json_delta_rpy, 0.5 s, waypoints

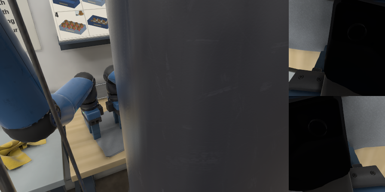R 478 -54 15, 0 0 -100, 99 17 0, 39. L 459 59 14, 1 0 -100, -99 -17 -1, 38. Base. Camera -201 89 500, 83 -32 -47, -38 -92 -5

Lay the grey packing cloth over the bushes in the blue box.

{"right": {"position": {"x": -0.7, "y": -0.4, "z": -2.3}, "rotation": {"roll": -0.1, "pitch": 0.2, "yaw": 0.0}, "grip": 0.36}, "left": {"position": {"x": -0.1, "y": 0.9, "z": -1.3}, "rotation": {"roll": 0.0, "pitch": 0.1, "yaw": 0.0}, "grip": 0.36}, "base": {"forward": 0.0, "left": 0.1, "turn_left": 0.0}}
